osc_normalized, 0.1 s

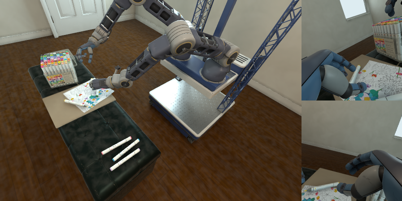R 773 -376 204, 40 59 -70, 92 -22 34, 30, tips 13 18 104, 20 61 105, 5 60 106, -8 33 56. L 795 -242 119, 10 -62 -78, -92 24 -31, 18, tips 13 -18 104, 13 -61 105, 5 -37 62, -9 -34 55. Camera 1004 397 717, -49 -46 -74, -75 65 10

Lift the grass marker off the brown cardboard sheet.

[-0.001, -0.010, 0.016, 0.000, 0.000, 0.000, 0.23, 0.000, 0.000, 0.000, 0.000, 0.000, 0.000, 0.000, 0.000, 0.000, 0.000, 0.000, 0.000, -0.033, -0.075, -0.043, 0.062, 0.066, -0.063, 0.55, 0.000, 0.000, 0.000, 0.000, 0.000, 0.000, 0.000, 0.000, 0.000, 0.000, 0.000, 0.000]
